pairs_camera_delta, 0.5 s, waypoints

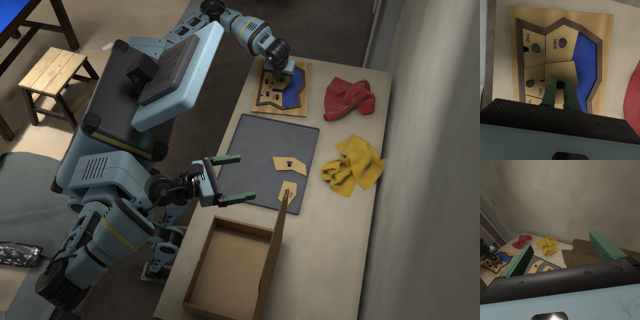R 7 42 1157, 94 -14 32, 31 74 -59, 110. L 165 -329 1848, 14 30 94, 94 25 -22, 15. Base. Camera 2180, -3 -58 -82

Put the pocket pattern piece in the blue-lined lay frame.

R: position x=+0 y=+0 z=+0 | L: position x=+0 y=+10 z=+14 rotation rx=-0.1 ry=-0.2 rz=-0.4 grip=-1 | base forward=+0 left=+0 turn_left=+0.0
